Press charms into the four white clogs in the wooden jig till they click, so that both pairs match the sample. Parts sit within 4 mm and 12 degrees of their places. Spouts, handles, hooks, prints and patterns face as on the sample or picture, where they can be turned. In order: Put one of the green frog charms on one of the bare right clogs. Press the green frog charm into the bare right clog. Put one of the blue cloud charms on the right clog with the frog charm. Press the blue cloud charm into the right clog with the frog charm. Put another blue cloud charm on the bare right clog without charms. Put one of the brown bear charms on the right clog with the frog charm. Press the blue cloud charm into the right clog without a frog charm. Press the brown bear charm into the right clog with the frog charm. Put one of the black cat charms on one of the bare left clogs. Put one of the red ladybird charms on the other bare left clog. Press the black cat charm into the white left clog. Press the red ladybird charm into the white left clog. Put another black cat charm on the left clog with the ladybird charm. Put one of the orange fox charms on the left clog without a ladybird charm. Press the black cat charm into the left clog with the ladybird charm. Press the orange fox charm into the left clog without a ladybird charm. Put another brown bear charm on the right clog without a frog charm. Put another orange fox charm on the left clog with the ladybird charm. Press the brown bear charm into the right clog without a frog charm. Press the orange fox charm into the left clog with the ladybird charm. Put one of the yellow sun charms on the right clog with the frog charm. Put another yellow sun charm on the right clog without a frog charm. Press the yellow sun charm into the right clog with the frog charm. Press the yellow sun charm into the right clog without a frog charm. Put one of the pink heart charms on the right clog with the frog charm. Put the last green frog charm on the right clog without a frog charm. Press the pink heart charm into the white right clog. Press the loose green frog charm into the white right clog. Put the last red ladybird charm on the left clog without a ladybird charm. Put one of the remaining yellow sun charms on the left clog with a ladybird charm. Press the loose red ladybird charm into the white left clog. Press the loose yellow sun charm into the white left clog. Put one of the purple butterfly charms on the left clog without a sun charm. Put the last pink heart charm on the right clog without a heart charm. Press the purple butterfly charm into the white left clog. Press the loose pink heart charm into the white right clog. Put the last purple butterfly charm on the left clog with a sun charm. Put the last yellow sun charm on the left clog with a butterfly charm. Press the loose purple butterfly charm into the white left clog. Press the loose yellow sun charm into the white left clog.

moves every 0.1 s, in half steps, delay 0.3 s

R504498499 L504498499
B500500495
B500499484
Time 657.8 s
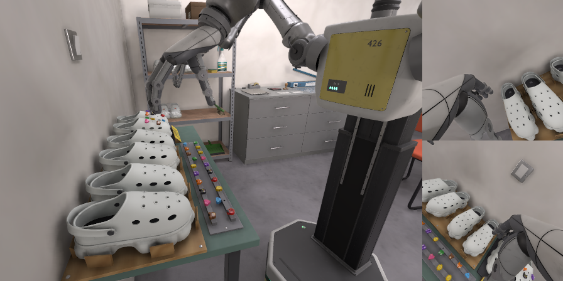C522 R478528483500600500411500454104t509490633i525612635m507613635r489613631e562433542 L485522361500600500589500546104t509510633i525388635m507387635r489387631e573479313

B499499468
B499498454
B499497443
B499497435
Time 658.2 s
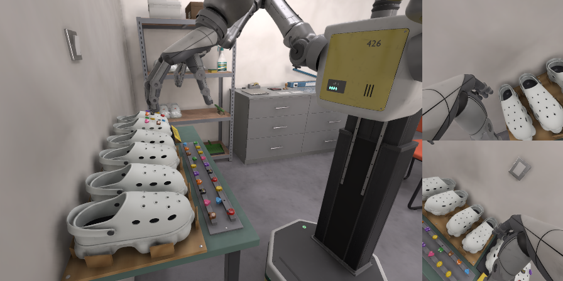C522 R480528491500600500409500459104t509490633i525612635m507613635r489613631e567433546 L482522369500600500591500541104t509510633i525388635m507387635r489387631e567479317

B498497431
B498497432
B499497436
L503498496 B499498444
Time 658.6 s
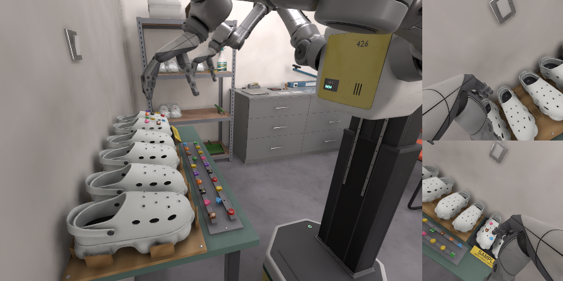C522 R494528522500600500403500477104t509490633i525612635m507613635r489613631e590433560 L472522403500600500597500523104t509510633i525388635m507387635r489387631e545478335

B499498456
B499499470
B500499486
hold
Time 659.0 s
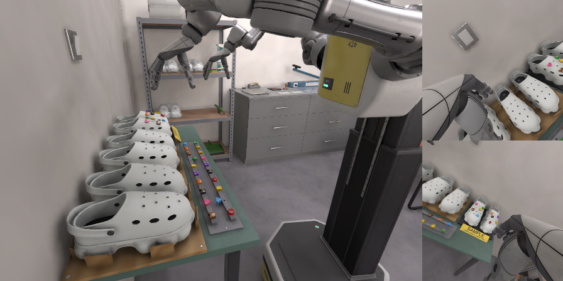C522 R511528547500600500400500494104t509490633i525612635m507613635r489613631e611433568 L469522433500600500600500506104t509510633i525388635m507387635r489387631e529479354

hold
hold
R504498501
hold
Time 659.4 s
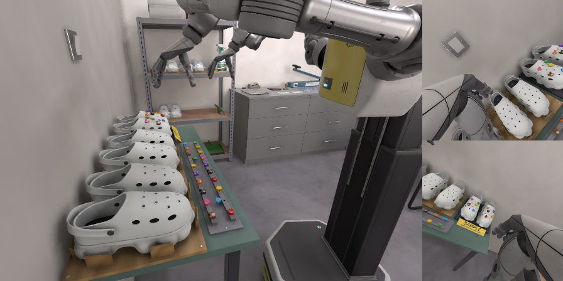C522 R513528550500600500400500496104t509490633i525612635m507613635r489613631e614433569 L468522437500600500600500504104t509510633i525388635m507387635r489387631e527479357

hold
hold
hold
R502504498 L503504496
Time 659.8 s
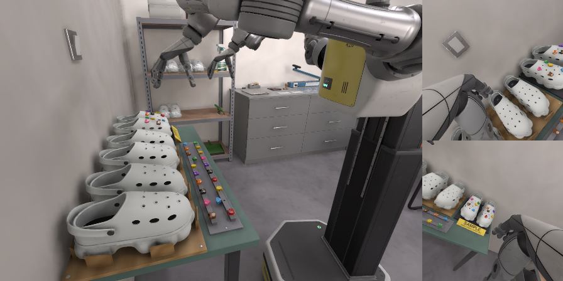C522 R513528550500600500400500496104t509490633i525612635m507613635r489613631e614433568 L469522437500600500600500503104t509510633i525388635m507387635r489387631e527478357

R504516499e495522503 L502516498e499520504
R504530499e496534499 L502530498e499536504
R503542496e495548503 L502544498e499546504
R503550496e493558513 L502552498e498550502
R502546498e494552509 L502546498e498548502
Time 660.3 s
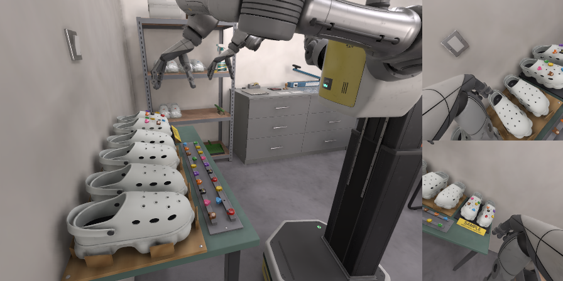C522 R514531550500600500400500496104t509490633i525612635m507613635r489613631e614438569 L469525437500600500600500504104t509510633i525388635m507387635r489387631e527482357

R502542498e495546505 L503540496e500544502
R505538497e496544501 L503538496e500542502
R505538497e496544501 L503538496e499544504
R502538498e494542501 L502538498e499544504
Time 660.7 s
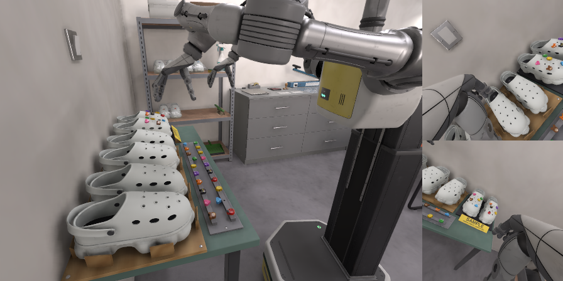C522 R513542550500600500400500496104t509490633i525612635m507613635r489613631e614449570 L469536437500600500600500503104t509510633i525388635m507387635r489387631e527492357

R502538498e494544501 L502540498e499544504
R502538498e496544501 L502538498e499544504
R504532499e497536493 L503532496e499540504
R504518499e496520487 L502520498e499530504
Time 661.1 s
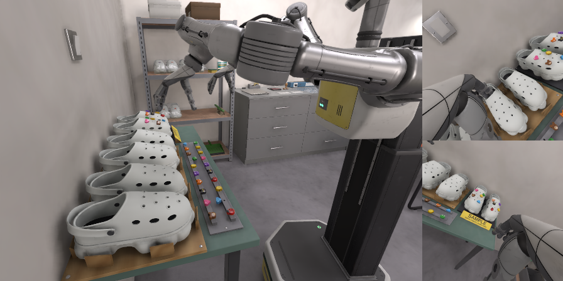C522 R513551550500600500400500496104t509490633i525612635m507613635r489613631e614458570 L469545437500600500600500504104t509510633i525388635m507387635r489387631e527502357

R503504496
hold
hold
L502500498
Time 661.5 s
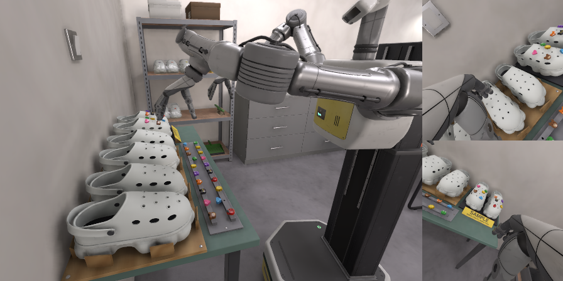C522 R513557550500600500400500496104t509490633i525612635m507613635r489613631e614462568 L469551437500600500600500504104t509510633i525388635m507387635r489387631e527508357

hold
hold
R502498498
R500500502500502502500e499518516
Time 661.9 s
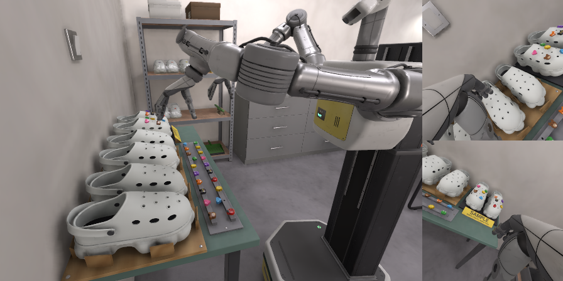C522 R513557550500600500400500496104t509490633i525612635m507613635r489613631e614462568 L469551437500600500600500504104t509510633i525388635m507387635r489387631e527507357

R497502506497504504500e503534529
R493504507495504503500e503548539
R489508504495506503500e501562549
R484512499495506503500e496578554
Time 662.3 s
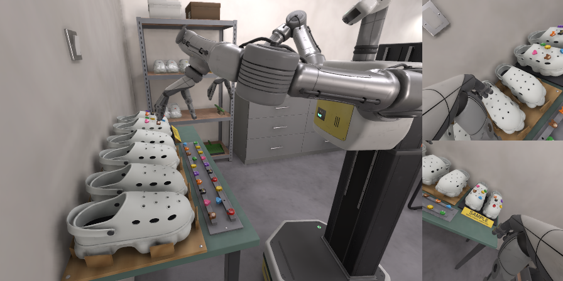C522 R513557551499600499400499498104t509490633i525612635m507613635r489613631e615465571 L469551437500600500600500504104t509510633i525388635m507387635r489387631e527508357

R479516492493504503500e487592557
R473522483493502503500e475604554
R465524469493502503500
R458524453492500500500e442622540
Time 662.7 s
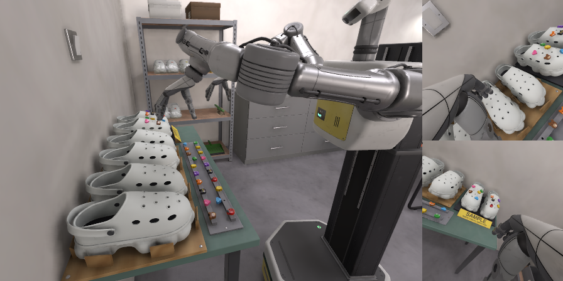C522 R508560551497600494400497502104t509490633i525612635m507613635r489613631e615480582 L469551437500600500600500504104t509510633i525388635m507387635r489387631e527507357

R453522436494496499500e425622529
R451518417496492499500
R451512403498490498500
R453504391500486498500e390594481
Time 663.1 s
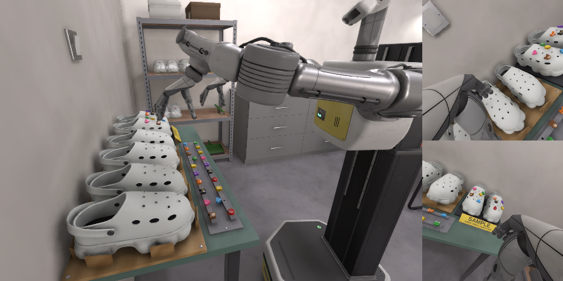C522 R499566541497599488400497502104t509490633i525612635m507613635r489613631e604505590 L469551437500600500600500504104t509510633i525388635m507387635r489387631e527508357

R457496384502484498500e382572465
R462490379506484499500
R470484380508484501500
R478478388508484501500
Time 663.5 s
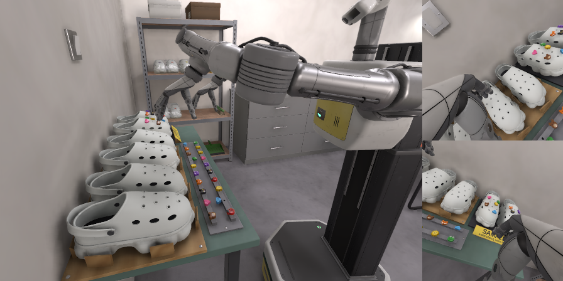C522 R488568519500599488400500492104t509490633i525612635m507613635r489613631e580525586 L468551437500600500600500504104t509510633i525388635m507387635r489387631e527507357

R487476398508486501500
R492476411510488502500
R497478428507488503500e442514450
R500482447506492503500
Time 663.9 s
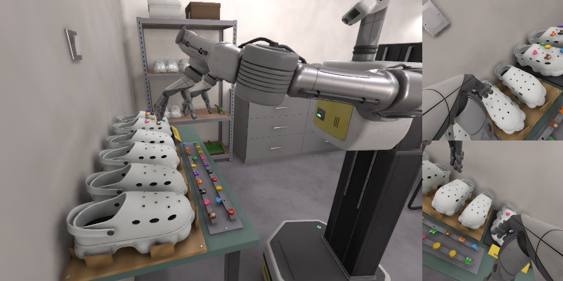C522 R483564494501600495402500480104t509490633i525612635m507613635r489613631e558532573 L469551437500600500600500504104t509510633i525388635m507387635r489387631e527507357

R502488468504496501500
R503494484
hold
R502498498
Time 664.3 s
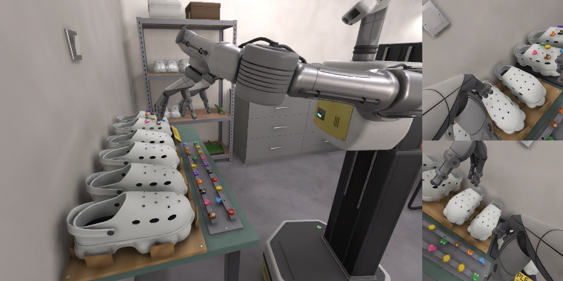C522 R482560483500600500403500474104t509490633i525612635m507613635r489613631e548533565 L469551437500600500600500504104t509510633i525388635m507387635r489387631e527507357

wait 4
R505496497
hold
hold
hold
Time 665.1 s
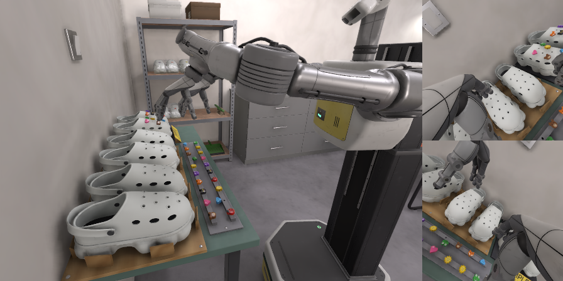C522 R482560482500600500403500474104t509490633i525612635m507613635r489613631e548533565 L469551437500600500600500504104t509510633i525388635m507387635r489387631e527507357

Ri499500500m500498500
Ri497500500m499479498r499489501
Ri494500500m498453484r499455493
Ri493500500m500441458r500437468
Rm501457454r501445443
Ri497500500m502481466r502474449
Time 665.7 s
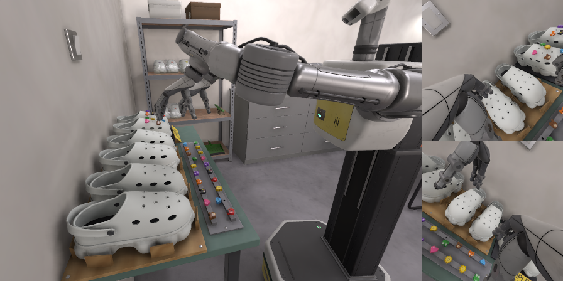C522 R482560482500600500403500474095t509490633i522612635m505590632r488597632e548533565 L469551437500600500600500504104t509510633i525388635m507387635r489387631e527507357

hold
Rm500499493
Rm500500495r500500497
Li499500500m500502500
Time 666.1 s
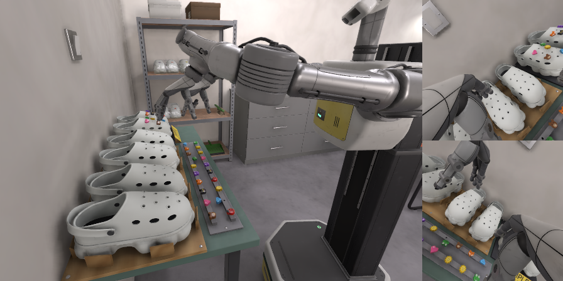C522 R482560482500600500403500474074t509490633i516612634m507547585r489543574e548533565 L469551437500600500600500504104t509510633i525388635m507387635r489387631e527507357

Li497500500m499521498r499511501
Li494500500m498547484r499545493
Li493500500m500559458r500564468
Lm501543454r501555443
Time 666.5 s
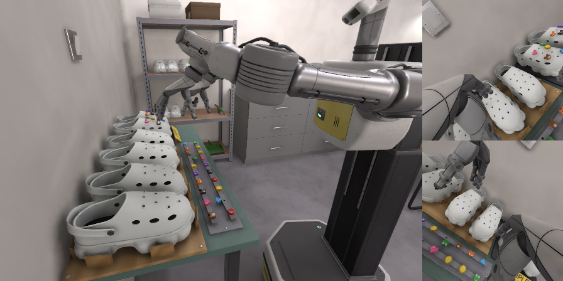C522 R482560482500600500403500474074t509490633i516612634m506547581r489543571e548533565 L469551437500600500600500504104t509510633i524387635m506393635r488389632e527507357

Li497500500m502519466r502526449
hold
Lm500501493
Lm500500495r500500497
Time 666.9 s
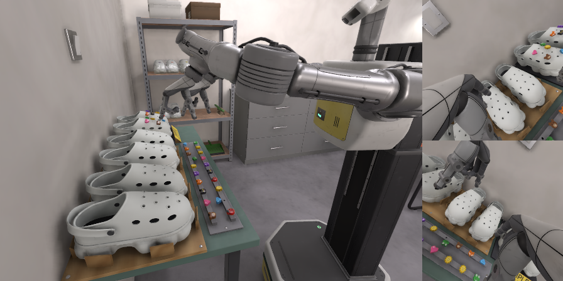C522 R482560482500600500403500474074t509490633i516612634m506547581r489543571e548533565 L469551437500600500600500504073t509510633i517389635m506452589r489457580e527507357

hold
hold
hold
R502494500t501504501i500494501 L506500489t501496501i500506501
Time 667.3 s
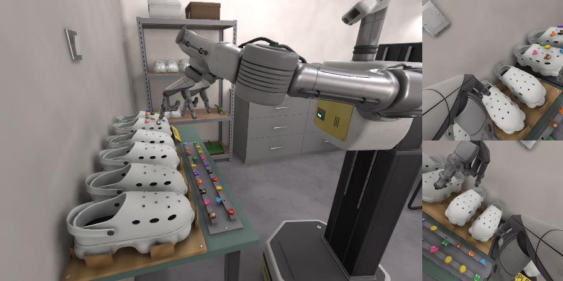C522 R482560482500600500403500474074t509490633i516612634m506547581r489543571e548533565 L469551437500600500600500504073t509510633i516388634m506453581r489457571e527507357

R502494502t501507501i500491501 L511502476t501493501i500509501
R501506506t502510501i500489501 L518504457500498500500t502490501i500511501
R500520510t502510500i500490500 L526508438t502490500i500511500
R497534514500498502500t502510500i500489500 L531512422500498500500t502490500i500511500
R497544518t502509500i500489500 L535514411500496500500t502491500i500511500
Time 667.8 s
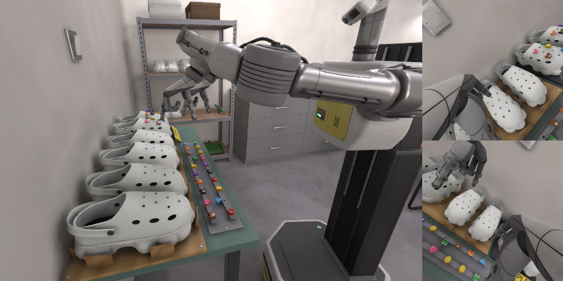C522 R482560483500600500403500474065t510495634i516604635m506547581r489543571e549533565 L470552434500600500600500504064t510505634i516395635m506453581r489457571e529508352

R498554520t502509500i500489500 L536516407500494500500t502491500i500511500
R498558520t502510500i500489500 L536516405t502490500i500511500
R496558520t502510500i500489500 L536516405500494498500t502490500i500511500
R497558518502502502500t502509500i500489500 L536516405500494498500t502491500i500511500
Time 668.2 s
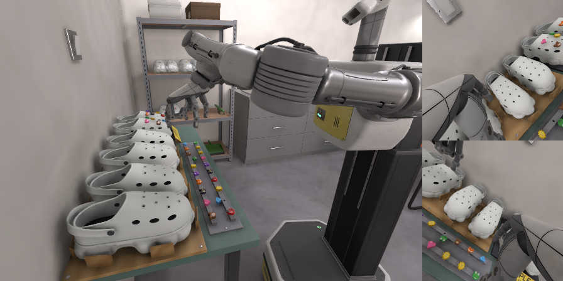C522 R481568486500600500404500473046t511507634i516591636m506547581r489543571e553538568 L477555416499600500600501506045t511493634i516409635m506453581r489457571e536509334

R499554516t502508500i500489500 L536516405498494500500t502492500i500507500
R500546512500500502500t501507500i500495500 L538518405498492500500t501493500i499505500
R500540510t501508500i499496500 L538518407500492498500t501492500i499504500
R500534508t500500499i500496499 L536518407500494498500t500499499i500505499
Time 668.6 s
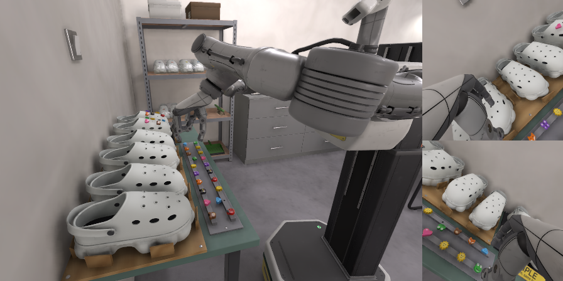C522 R480582491499600500403499474027t513519634i517578636m507547580r489543571e557545570 L484559396499600500599501510027t513481634i517423636m507453580r489457571e549510316

R501526506t500509498i501486497m500500498r500501498 L536518407498494500500t500489498i502515497m500500497r500499498
R502518502t500501500i500499500m500501500r501500500 L536518407498494500500t500499500i500501500m500499500r500499500
R502514502t500502501r500500501 L536518407500494500500t500498501r500500501
R502508500t499498501i499505501m500500501 L536520407500492500500t500498500i500499500m500500501r500500501
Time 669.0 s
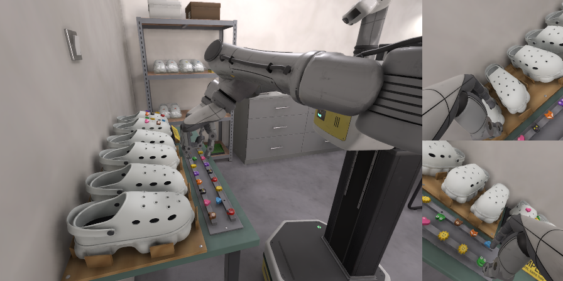C522 R480591493499600500404499474018t514525634i516571635m507547580r489543571e559550571 L492563375499600500599501516018t514475634i516428635m507453580r489457571e565510302

R502502500t500509498i501492497m500500498r500500499 L538520409500494500500t500500501i500497500m500500501
Rt501502500i500501500m500499500r501500500 L536520409500494500500
Rr501500500 L536522409500494500500
Rm500500501r500500501 L535524411500494500500
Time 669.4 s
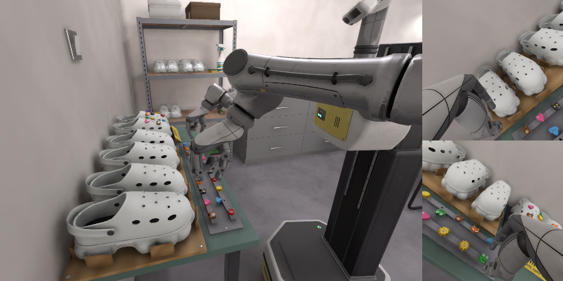C522 R480593493499600500404499474015t515527634i516570635m507547580r489543571e560551571 L500568355499600500598501521012t515470634i517431635m507453580r489456571e584508292

L534522419
L530520430500498500500
L523518443500498500500
L516516456
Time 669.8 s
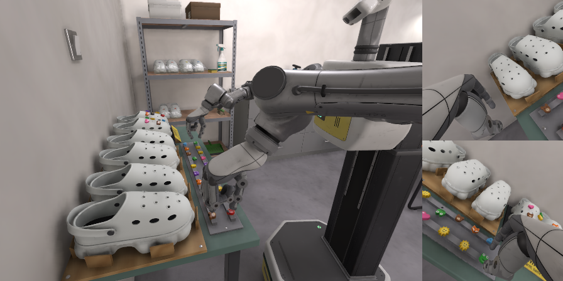C522 R480593493499600500404499474013t515530634i517571635m507547580r490543571e560551571 L507573335498600500597502525015t515471635i517428635m507453581r489456571e602504287

L511514474498498500500
L507510487
L505504497
hold
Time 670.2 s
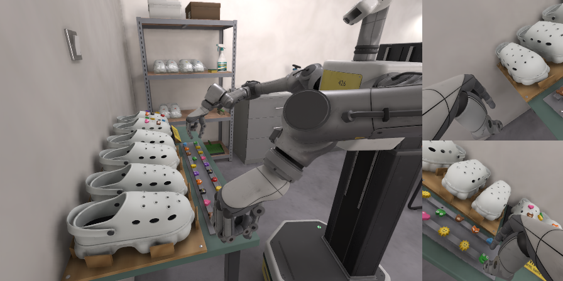C522 R480593493499600500403499474014t515530634i517571635m507547580r489543572e560551571 L512577323499600500597501526015t515471635i517428635m507453581r489456571e609501287

hold
hold
hold
hold
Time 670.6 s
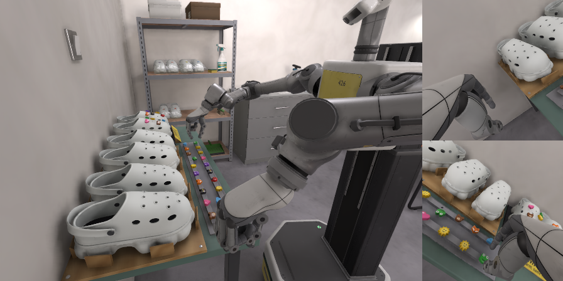C522 R480593493499600500404499474014t515530634i517571635m507547580r489543572e560551571 L512579322499600499597501526015t515471635i517428635m507453581r489456571e610501287

R502498502 L502496502
hold
R502500502 L504498503
R502500502
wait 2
R502508500500502500500
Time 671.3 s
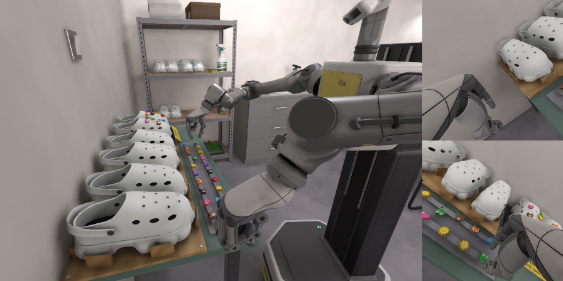C522 R480593493499600500404499474014t515530634i517571635m507547580r489543572e560551571 L513578322499600499597501526015t515471635i517428635m507453581r489456571e610501287

R502520500500504500500
R502526502
R502526502500502502500t500502500i499499500
R502520500t501505500i500496500
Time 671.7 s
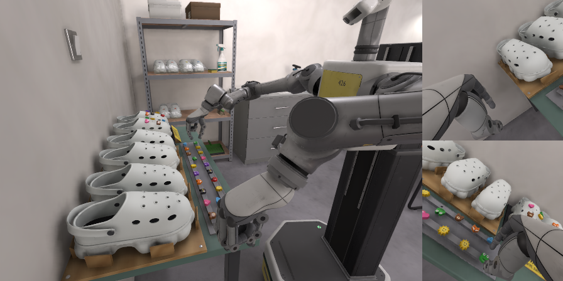C522 R480596493499600500403499475014t515530634i517571635m507547580r489543572e560553570 L513578322499600499597501526015t515471635i517428635m507453581r489456571e610501287

R502512500
Rt501504500i501495500
Rt501504500i501495500
Rt500501500i500498500
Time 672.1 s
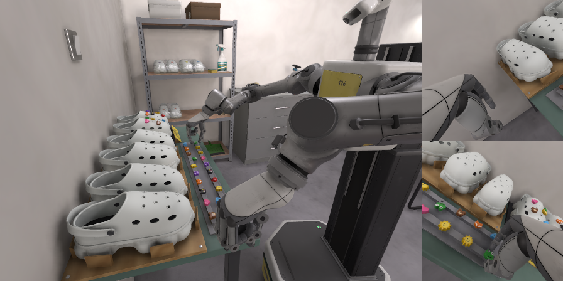C522 R479600493498600500403498476008t516533634i517568635m507547580r489543572e561556570 L513578322499600499597501526015t515471635i517428635m507453581r489456571e610501287

Rt500505498i500495498m500500499r500500498
R502488500t501510497i501490497m500500496r500500497e494486501
R502476500t501511496i502490496r500500497e492482500
R501464492t501511497i502489497r500500497e487484495
R500458480498500500500t501511497m500500497r500500497e480484490
